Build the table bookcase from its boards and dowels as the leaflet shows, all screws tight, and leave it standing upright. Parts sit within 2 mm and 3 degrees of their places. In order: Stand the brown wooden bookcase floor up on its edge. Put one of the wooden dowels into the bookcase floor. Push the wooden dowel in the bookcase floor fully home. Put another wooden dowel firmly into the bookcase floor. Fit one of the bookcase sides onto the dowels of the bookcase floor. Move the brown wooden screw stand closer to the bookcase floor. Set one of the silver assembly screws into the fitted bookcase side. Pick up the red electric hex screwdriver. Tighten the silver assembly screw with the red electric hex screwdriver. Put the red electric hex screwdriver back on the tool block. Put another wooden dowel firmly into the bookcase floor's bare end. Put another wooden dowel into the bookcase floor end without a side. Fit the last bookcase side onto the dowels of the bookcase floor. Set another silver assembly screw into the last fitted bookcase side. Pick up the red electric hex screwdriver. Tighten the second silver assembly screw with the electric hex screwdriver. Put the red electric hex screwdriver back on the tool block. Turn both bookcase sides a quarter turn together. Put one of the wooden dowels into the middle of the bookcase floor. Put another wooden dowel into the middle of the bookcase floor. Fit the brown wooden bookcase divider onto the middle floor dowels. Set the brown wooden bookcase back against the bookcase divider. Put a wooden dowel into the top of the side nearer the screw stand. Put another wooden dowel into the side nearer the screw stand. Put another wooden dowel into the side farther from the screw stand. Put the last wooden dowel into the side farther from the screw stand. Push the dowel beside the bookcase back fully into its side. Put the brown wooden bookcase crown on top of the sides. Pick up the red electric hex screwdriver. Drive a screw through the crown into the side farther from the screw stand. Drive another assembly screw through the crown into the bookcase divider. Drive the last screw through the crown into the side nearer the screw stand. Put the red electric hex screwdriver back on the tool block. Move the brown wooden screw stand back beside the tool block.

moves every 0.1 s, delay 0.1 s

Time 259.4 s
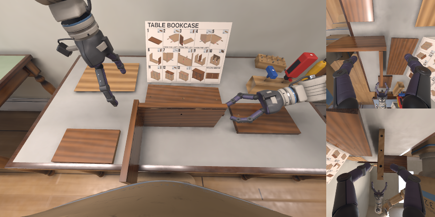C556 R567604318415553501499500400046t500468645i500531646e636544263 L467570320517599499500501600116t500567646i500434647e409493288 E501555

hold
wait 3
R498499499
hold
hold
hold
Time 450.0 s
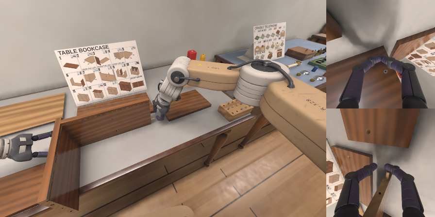C545 R492619362473591533537541417017t500484646i500517646e559544317 L402617318555567550462466586000t500510642i500495645e361549229 E488544

Lt500494497i500510494
Lt500477487i500531476
Lt500467475i500543456
Lt500474482i500535468
Lt500481488i500529477
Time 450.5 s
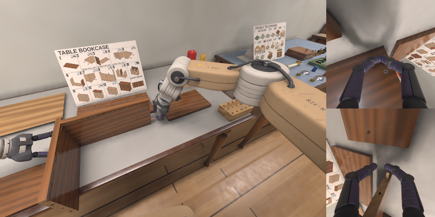C545 R492619362473591533537541417017t500484646i500517646e559544317 L402617318555567550462466586000t500506640i500497643e361549229 E488544

Lt500488493i500522485
Lt500493496i500515491
Lt500499500i500507497
Lt500505503i500497503
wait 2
Lt500493498i500510495
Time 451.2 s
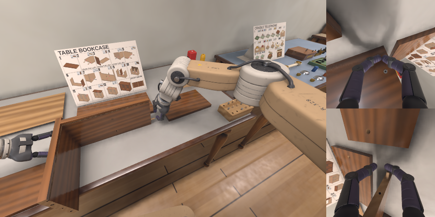C545 R492619362473591533537541417017t500484646i500517646e559544317 L402617318555567550462466586001t500511643i500494646e361549229 E488544

Lt500477488i500532477
Lt500467476i500543457
Lt500473480i500538465
Lt500480486i500532474
Lt500487492i500525483
Lt500493496i500517490
Lt500499499i500508496
Lt500504502i500499501
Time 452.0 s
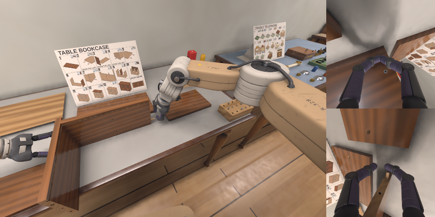C545 R492619362473591533537541417017t500484646i500517646e559544317 L402617318555567550462466586000t500507641i500497644e361549229 E488544

Lt500504502i500497502
hold
Lt500497498i500505497
Lt500480489i500528480
Lt500468478i500543460
